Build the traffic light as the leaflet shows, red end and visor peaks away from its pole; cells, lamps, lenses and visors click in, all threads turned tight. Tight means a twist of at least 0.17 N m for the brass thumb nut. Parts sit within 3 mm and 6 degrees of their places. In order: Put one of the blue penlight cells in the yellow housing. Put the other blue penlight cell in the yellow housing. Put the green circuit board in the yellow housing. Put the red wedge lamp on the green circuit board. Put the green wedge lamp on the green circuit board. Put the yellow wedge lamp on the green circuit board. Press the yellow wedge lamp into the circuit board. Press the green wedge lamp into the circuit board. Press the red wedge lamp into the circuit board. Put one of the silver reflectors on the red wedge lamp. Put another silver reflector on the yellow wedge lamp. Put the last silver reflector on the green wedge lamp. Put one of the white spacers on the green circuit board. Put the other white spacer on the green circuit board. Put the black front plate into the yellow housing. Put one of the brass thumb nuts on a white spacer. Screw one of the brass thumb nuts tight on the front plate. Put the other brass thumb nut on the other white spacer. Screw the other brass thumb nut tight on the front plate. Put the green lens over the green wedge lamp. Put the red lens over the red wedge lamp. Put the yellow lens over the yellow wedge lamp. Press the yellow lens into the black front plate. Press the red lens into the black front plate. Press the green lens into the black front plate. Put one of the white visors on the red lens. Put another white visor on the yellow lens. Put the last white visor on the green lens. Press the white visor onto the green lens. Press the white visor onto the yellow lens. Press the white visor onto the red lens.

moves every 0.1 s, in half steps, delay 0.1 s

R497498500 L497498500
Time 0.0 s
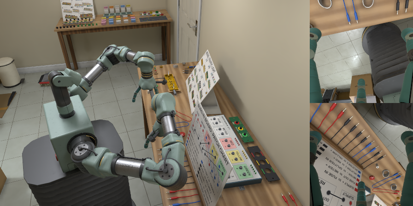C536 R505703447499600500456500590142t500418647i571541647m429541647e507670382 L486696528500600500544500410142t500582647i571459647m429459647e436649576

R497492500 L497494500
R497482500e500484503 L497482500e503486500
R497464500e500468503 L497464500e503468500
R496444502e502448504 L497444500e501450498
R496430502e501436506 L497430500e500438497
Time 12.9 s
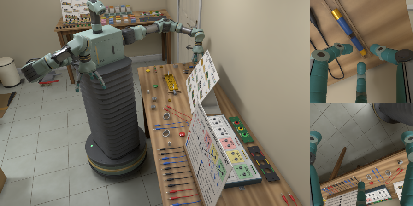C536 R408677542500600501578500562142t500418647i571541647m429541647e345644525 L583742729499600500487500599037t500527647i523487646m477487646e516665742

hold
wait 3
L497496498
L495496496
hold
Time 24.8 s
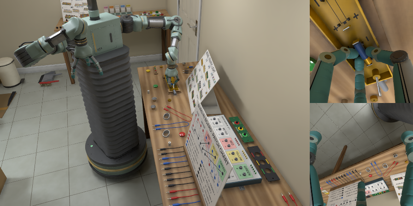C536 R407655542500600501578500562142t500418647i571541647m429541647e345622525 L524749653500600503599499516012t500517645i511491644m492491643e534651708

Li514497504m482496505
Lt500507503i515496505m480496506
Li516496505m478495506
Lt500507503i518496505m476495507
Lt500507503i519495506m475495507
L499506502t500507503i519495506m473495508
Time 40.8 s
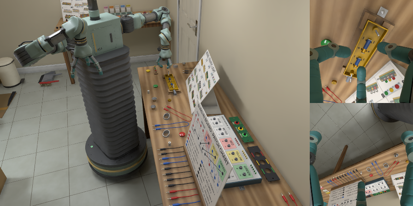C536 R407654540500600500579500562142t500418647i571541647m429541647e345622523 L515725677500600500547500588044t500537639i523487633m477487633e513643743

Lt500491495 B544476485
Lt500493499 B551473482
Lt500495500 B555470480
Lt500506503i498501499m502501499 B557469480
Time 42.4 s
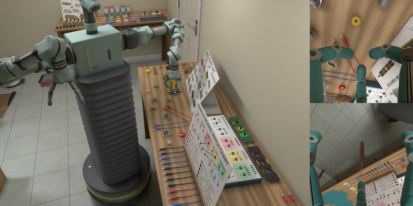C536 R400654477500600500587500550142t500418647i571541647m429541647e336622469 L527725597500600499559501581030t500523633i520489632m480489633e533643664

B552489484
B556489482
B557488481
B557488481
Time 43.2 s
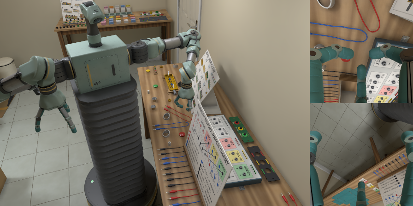C536 R403655434500600501591500542142t500418647i571541647m429541647e338622435 L540725542500600500567500575030t500523633i520489632m480489633e552643611

B529494490
B519496494
hold
hold
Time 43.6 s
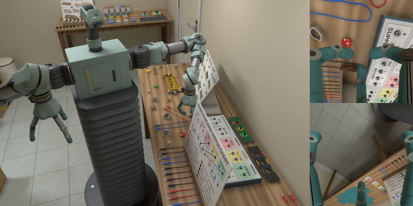C536 R403655424500600501592500540142t500418647i571541647m429541647e337622425 L542725528500600500568500573030t500523633i520489632m480489633e556643596

hold
hold
hold
hold
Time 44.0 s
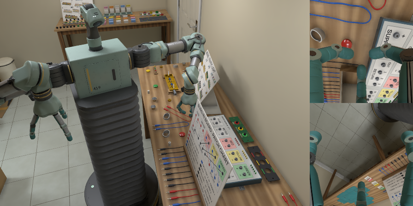C536 R402655426500600500592500540142t500418647i571541647m429541647e338622425 L542725530500600499568500573030t500523633i520489632m480489633e557643595

hold
hold
hold
hold
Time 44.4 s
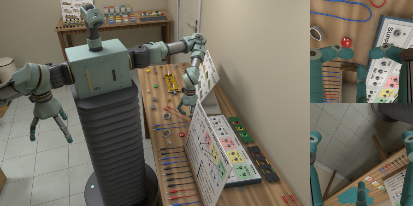C536 R403655424500600501592500540142t500418647i571541647m429541647e338622425 L542725529500600500568500573030t500523633i520489632m480489633e557644595

hold
hold
hold
hold
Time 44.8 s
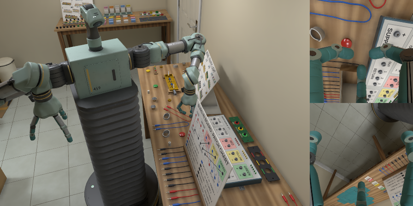C536 R403655425500600501592500540142t500418647i571541647m429541647e338622425 L542725529500600500568500573030t500523633i520489632m480489633e557643595

L509482502500496500500
L526468502500490500500
L563474500500478500500
L600494498500464500500
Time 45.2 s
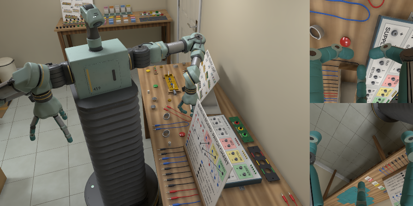C536 R403655425500600501592500540142t500418647i571541647m429541647e338622425 L544723529500600500567500575030t500523633i520489632m480489633e556643595

L628514498500454500500
L645526498500448500500
L652528496498448499500
L654530497498446499500
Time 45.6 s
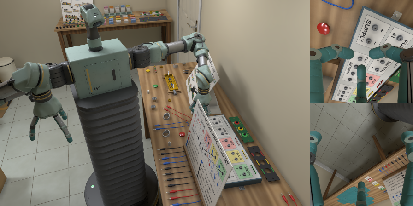C536 R403655425500600501592500540142t500418647i571541647m429541647e338622425 L563724529499600500548500588030t500523633i520489632m480489633e556643596

L652530499500446497500
L652530499501446498500
L652530499501446498500
L652530499501446498500
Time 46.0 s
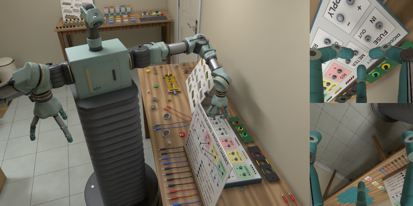C536 R403655425500600501592500540142t500418647i571541647m429541647e338622425 L586730528499600500522500598030t500523633i520489632m480489633e560643589

L651530498500446497500
L642534499500450497500
L611540500500460497500e531510398
L574546502500474497500
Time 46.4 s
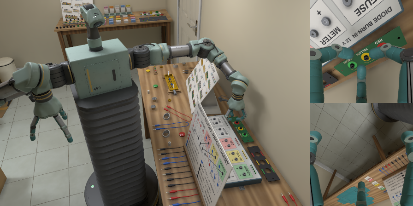C536 R403655425500600501592500540142t500418647i571541647m429541647e338622425 L609735528499600500494500600030t500523633i520489632m480489633e565644576

L540534501
L517518501
hold
L499498502500498497500
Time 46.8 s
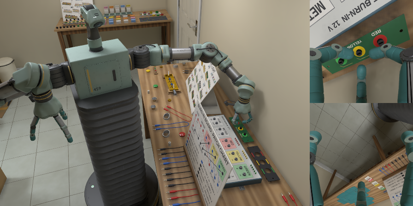C536 R403655425500600501592500540142t500418647i571541647m429541647e338623425 L616741527500600500486500599030t500523633i520489632m480489633e568645565

hold
hold
L497496500500500500500
hold
hold
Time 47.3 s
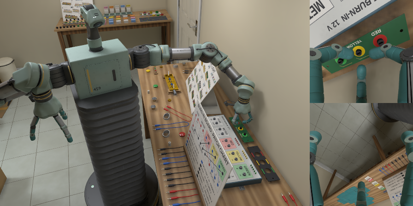C536 R403655425500600501592500540142t500418647i571541647m429541647e338623425 L616741528500600500485500599030t500523633i520489632m480489633e568645565

hold
hold
hold
L496496502
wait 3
L504506495
L510518487
L514532485
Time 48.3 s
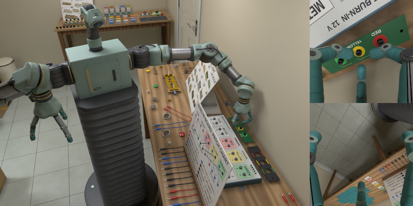C536 R403655425500600501592500540142t500418647i571541647m429541647e338623425 L616741527500600500485500599030t500523633i520489632m480489633e568645565

L513540487
L507542490
L504540495
L498528499
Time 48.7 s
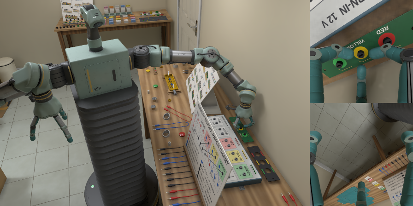C536 R403655425500600501592500540142t500418647i571541647m429541647e338623425 L618748525500600500485500599030t500523633i520489632m480489633e569649558

L497514500
hold
hold
hold
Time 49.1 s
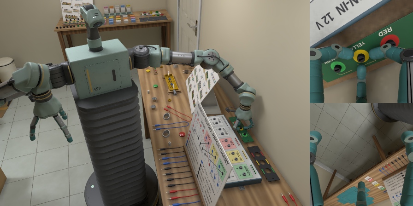C536 R403655425500600501592500540142t500418647i571541647m429541647e338623425 L619750525500600500485500599030t500523633i520489632m480489633e569651556

hold
Lt500495500i496502500m505502500
hold
Li496502500m505502500
Lt500497500i496502500m504503500
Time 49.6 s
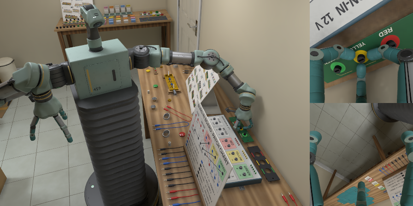C536 R403655425500600501592500540142t500418647i571541647m429541647e338623425 L618751525500600500486500599022t500519633i517490632m484490633e569651555

Lt500497500i496502500m504503500
Lt500496500i496502500m504503500
Lt500496500i496502500m505503500
Lt500496500i496502500m505503500
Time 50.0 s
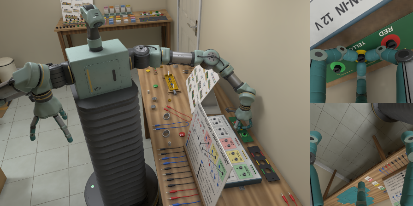C536 R403655425500600501592500540142t500418647i571541647m429541647e338623425 L618751525500600500485500599013t500515633i513493632m488493633e569651556

Lt500500499i499500500m501500499
Lt500499498i497502498m503502497
Lt500497497i495503496m505503495
Lt500497498
Li496502497m505502497
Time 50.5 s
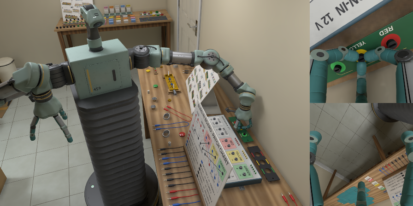C536 R403655425500600501592500540142t500418647i571541647m429541647e338623425 L618751525500600500485500599010t500514632i512494632m489494633e569651556

hold
L497484500
L497464500
L483436502500504500500
L459414504500512500500
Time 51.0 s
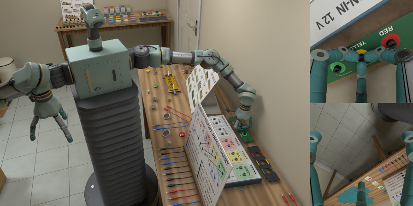C536 R403655425500600501592500540142t500418647i571541647m429541647e338623425 L619750525500600500486500599009t500514632i512494632m490494632e569651556

L427408507500522500500
L393420508500532500500
L369438510500538500500
L357452509500542500500
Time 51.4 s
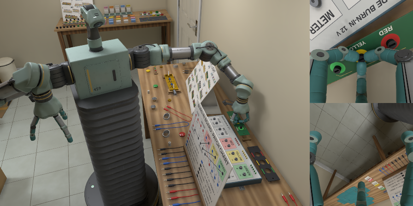C536 R403655425500600501592500540142t500418647i571541647m429541647e338623425 L610738526500600500494500600009t500514632i512494632m490494632e567644570

L350458508500544500500
L348460507500544500500
L347460508500546500500
L347460511500544500500
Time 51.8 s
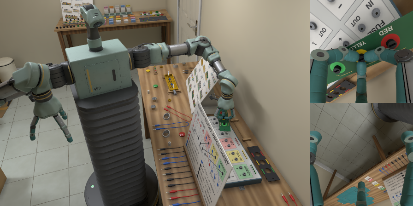C536 R403655425500600501592500540142t500418647i571541647m429541647e338623425 L589731527500600500516500599009t500514632i512494632m490494632e562644586

L347460511499544502500
L347460511499544502500
L349462510499544502500
L351464509500544500500
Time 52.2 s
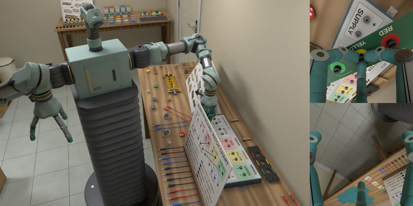C536 R403655425500600501592500540142t500418647i571541647m429541647e338623425 L566726528500600500538500592009t500514632i512494632m490494632e557644595

L371478510502538501500
L404502507502528501500
L441518505500518503500
L470520502
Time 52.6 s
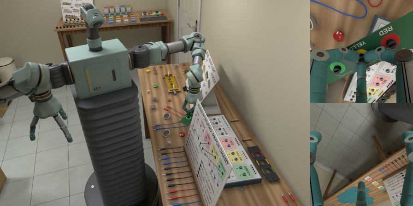C536 R403655425500600501592500540142t500418647i571541647m429541647e338623425 L546722529501600500557500582009t500514632i512494632m490494632e556643596

hold
hold
L496498502
hold
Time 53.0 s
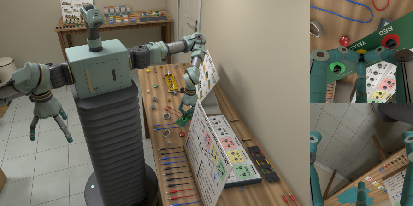C536 R403655425500600501592500540142t500418647i571541647m429541647e338623425 L543725529500600500560500580009t500514632i512494632m490494632e557643595

Lt500498499m503502498
hold
hold
R496496502 L502498501
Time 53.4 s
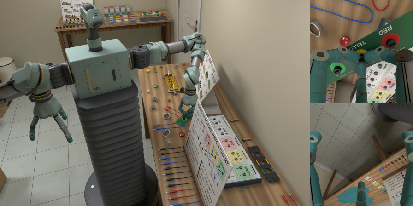C536 R403655425500600501592500540142t500418647i571541647m429541647e338623425 L543725530499600500560500580010t500514632i512494632m489495632e557643595

R495496504
hold
hold
hold
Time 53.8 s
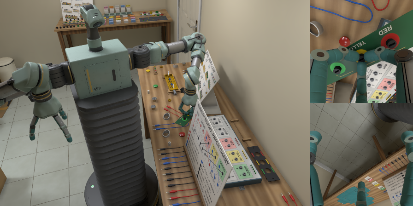C536 R402655425500600501592500540142t500418647i571541647m429541647e338622425 L543725530499600500560500580010t500514632i512494632m489495632e557643595

hold
B497500502
B489499509
B476498519
L495496506 B463497530
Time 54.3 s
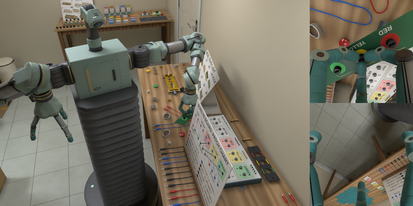C536 R403655426500600501591500541142t500418647i571541647m429541647e338622426 L542725533499600501559500581010t500514632i512494632m489495632e556643597

B452496538
B443494546
L496496505498500499500 B436493551
B431493555
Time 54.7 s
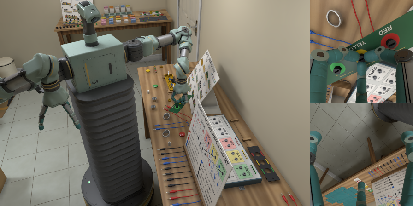C536 R405654443500600500586500551142t500418647i571541647m429541647e340622433 L531725564499600500549500587010t500514632i512494632m489495632e540643626

B430493556
B432492555
B436493552
B442494547
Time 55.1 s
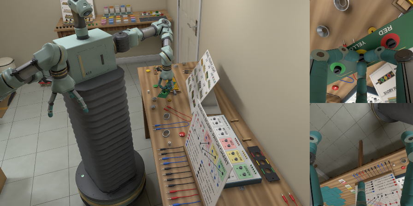C536 R405654465500600500577500563142t500418647i571541647m429541647e343622445 L511725604500600499535501594010t500514632i512494632m489495632e510643666

B450495540
B461496532
B473498522
B487499511
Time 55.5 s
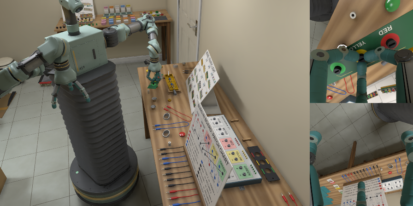C536 R403654480500600500570500571142t500418647i571541647m429541647e343622454 L494725630500600499525501597010t500514632i512494632m489495632e485643693

B495504506
B495513512
B489525523
L500502510500500500500 B483537535
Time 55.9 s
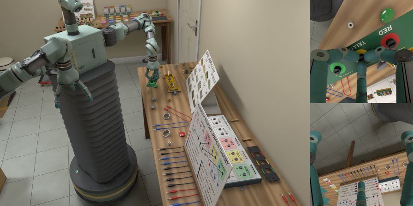C536 R406656482500600501568499574142t500418647i571541647m429541647e346622457 L492725635500600501522499598010t500514632i512494632m489495632e479643700

B478548544
B473555552
B471560557
L498496499 B470562559
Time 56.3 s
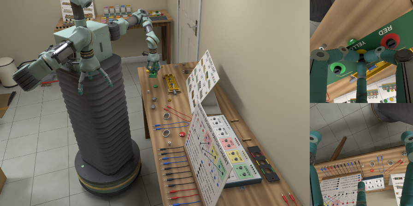C536 R426654510500600500558500582142t500418647i571541647m429541647e368622472 L492725672500600500509500600010t500514632i512494632m489495632e471643730

B471561558
B472557555
B475551550
B479544542
